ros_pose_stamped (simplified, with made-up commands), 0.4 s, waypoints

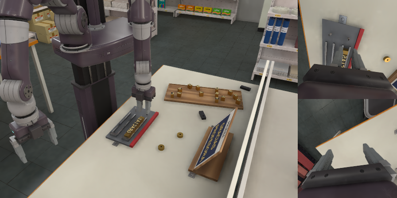R 293 -521 173, -1 1 -100, 0 100 1, 94. L 295 -43 64, 0 1 -100, 95 31 0, 29. Base. Camera 945 -686 751, -57 59 -57, 73 69 -2
right_pose: {position: {x: 0.2932, y: -0.5214, z: 0.1730}, orientation: {x: 0.000, y: -1.000, z: -0.004, w: 0.003}}
right_gripper: {position: 0.0940}
left_pose: {position: {x: 0.2950, y: -0.0435, z: 0.0639}, orientation: {x: -0.587, y: -0.810, z: -0.001, w: 0.003}}
left_gripper: {position: 0.0290}
base: {forward: 0.0000, left: 0.0000, turn_left: 0.000}

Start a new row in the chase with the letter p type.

right_pose: {position: {x: 0.2933, y: -0.5215, z: 0.1730}, orientation: {x: 0.000, y: -1.000, z: 0.000, w: 0.001}}
left_pose: {position: {x: 0.2917, y: 0.0429, z: 0.0655}, orientation: {x: -0.481, y: -0.877, z: 0.000, w: 0.004}}
base: {forward: -0.0004, left: 0.0003, turn_left: 0.000}
